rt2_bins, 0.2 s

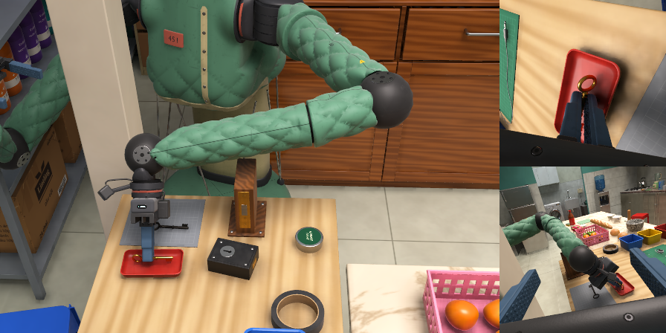R 739 -102 320, 2 100 -8, 100 -1 3, 110. L 838 190 25, 58 18 -80, -76 -25 -61, 5. Camera 1602 700 991, -72 -27 -64, -32 95 -3

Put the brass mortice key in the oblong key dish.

0 128 128 128 128 128 128 0 128 128 128 128 129 128 255
